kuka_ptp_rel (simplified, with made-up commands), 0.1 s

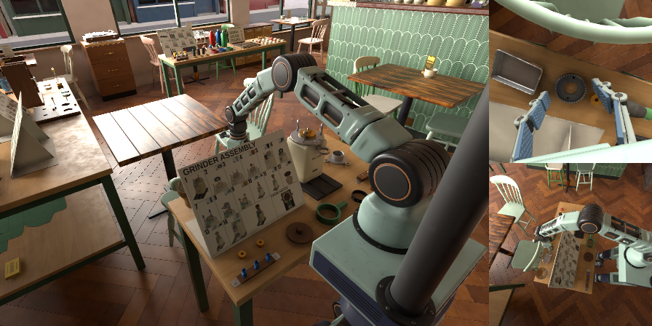R joints 4 67 4 65 -5 48 -32, 654 -25 34, -1 0 -100, 54 -84 0, 86. Torso joints 422. Base. Camera -136 486 734, 68 -46 -57, -58 -82 -3

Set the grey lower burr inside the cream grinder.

PTP_REL {A1 -0.09, A2 0.41, A3 -0.02, A4 -0.24, A5 -0.01, A6 -0.16, A7 0.07}
